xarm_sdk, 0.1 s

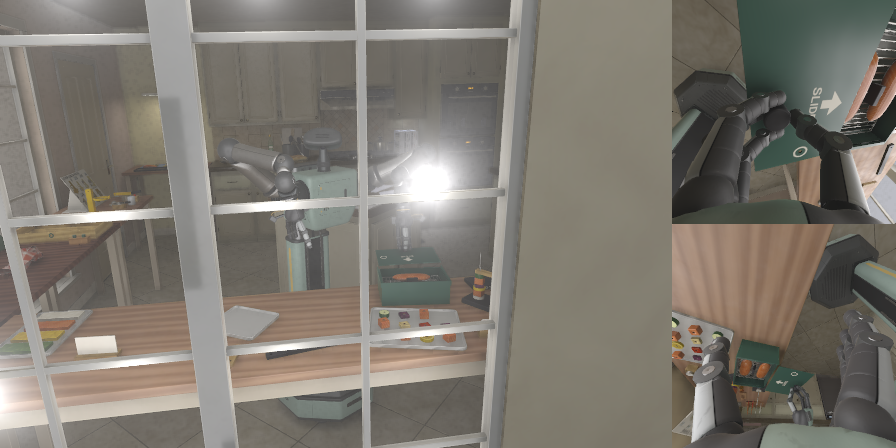R 405 -380 255, 6 22 -97, -97 24 0, 126, tips 0 -75 145, 23 74 147, 0 74 147, -23 74 147. L 501 95 136, 20 -13 -97, 75 -61 24, 26, tips 0 13 146, 23 -7 146, 0 -30 146, -23 -5 145. Base. Camera 1792 -1294 784, -76 59 -28, 62 78 -3
right.set_servo_cartesian([405.4, -380.1, 255.5, -179.8, 13.2, -103.7])
right.set_gripper_position(850)
right.move_thumb(0.0, -75.3, 145.1)
right.move_index(23.0, 73.6, 146.7)
right.move_middle(0.0, 73.6, 146.7)
right.move_ring(-23.0, 73.6, 146.7)
left.set_servo_cartesian([500.8, 94.8, 136.5, 166.2, -1.6, 51.3])
left.set_gripper_position(175)
left.move_thumb(0.0, 13.4, 145.6)
left.move_index(23.0, -7.3, 146.2)
left.move_middle(0.0, -30.3, 146.1)
left.move_ring(-23.0, -5.5, 144.6)
base.move(0.0, 0.0, 0.0)

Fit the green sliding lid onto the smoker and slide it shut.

right.set_servo_cartesian([405.4, -380.8, 255.1, -179.9, 13.3, -103.7])
left.set_servo_cartesian([510.2, 87.7, 137.5, 165.3, -2.9, 51.4])
left.set_gripper_position(75)
left.move_thumb(0.0, 1.2, 139.4)
left.move_index(23.0, -8.3, 146.2)
left.move_middle(0.0, -18.3, 144.3)
left.move_ring(-23.0, -6.5, 144.6)
base.move(0.0, 0.1, 0.0)
